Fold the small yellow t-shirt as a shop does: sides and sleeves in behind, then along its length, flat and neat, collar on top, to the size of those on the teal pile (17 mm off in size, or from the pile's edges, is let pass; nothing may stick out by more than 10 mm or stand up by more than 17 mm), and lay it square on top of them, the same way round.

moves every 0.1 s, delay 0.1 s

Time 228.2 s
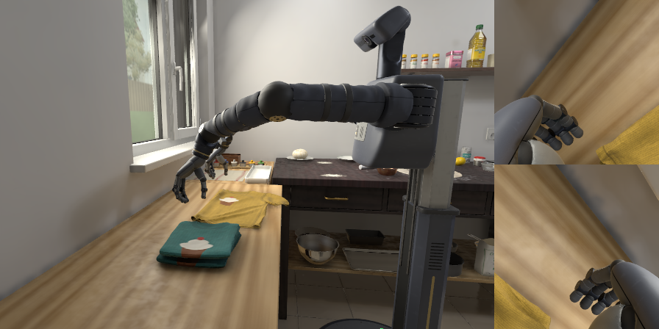C510 R470565568526595518404524512046t515516624i521577625m504577625r488578621l472580609e551490589 L458565475520595477596477487046t515484624i521422626m504423625r488422622l472420609e520490421

R516486498501500503500 L515486498500500503500
R520486497500501502500 L520486498500500503500e504483484
R524486497500501502500 L524486497500500502500e504483485
R527488497500500502500 L526487497500500502500e505486483
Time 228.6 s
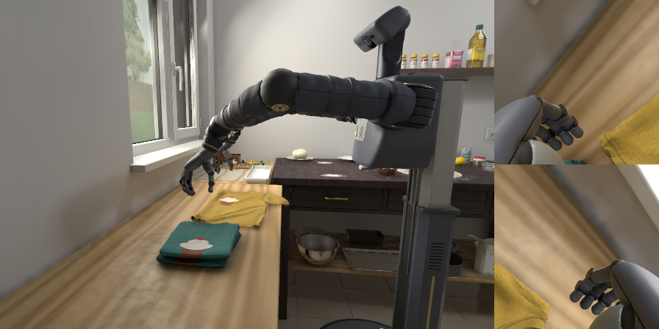C510 R478559567521596518403519513046t515516624i521577625m504577625r488578621l472580609e557485596 L466559474516596477597481487046t515484624i521422626m504423625r488422622l472420609e521483414

R529490496500500502500 L527490496500500502500e505488484
R528491496500500502500 L528492496501500502500e505489485
R527493496500500502500 L527494496501500502500
R526496496500501502500 L525496496500500502500
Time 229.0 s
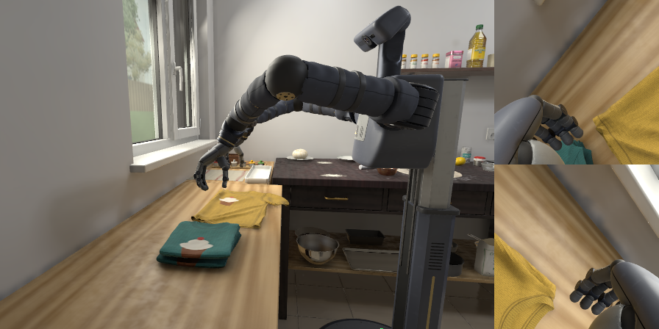C510 R490556565518597519402516512046t515516624i521577625m504577625r488578621l472580609e566482603 L478555472512597478598485487046t515484624i521422626m504423625r488422622l472420609e524479407

R525499496500500503500 L524498497500500503500
R523500497501500503500 L523499497500500503500
R522500497501500503500e512499508 L522500496500500503500
R521500497500500503500e512497507 L520500496500500503500
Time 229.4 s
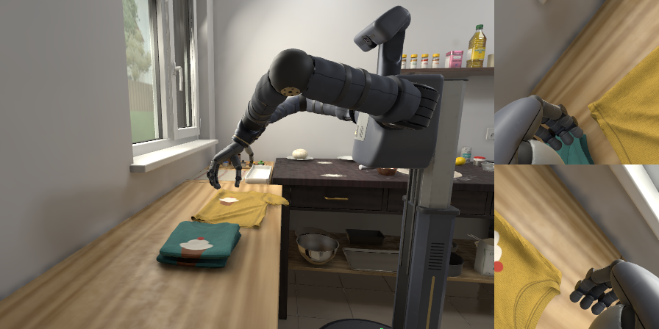C510 R500555564513597519401510513046t515516624i521577625m504577625r488578621l472580609e572482607 L488555470507597478599490487046t515484624i521422626m504423625r488422622l472420609e525477403

R520500497500500503500e512499507 L519500496501500503500
R517499497500500503500e510502506 L517500496501500503500e503496495
R514499498500500502500 L514500497500500502500
R511500498500500502500 L511500498500500502500
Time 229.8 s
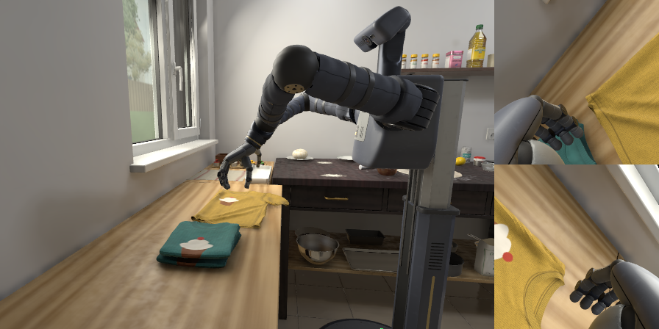C510 R507555562508598519401506513046t515516624i521577625m504577625r488578621l472580609e577482610 L495555469502598479599495487046t515484624i521422626m504423625r488422622l472420609e526476400

R508501499 L509501498
R505501499501500501500 L506500498500500501500
R504500499 L503500498
hold
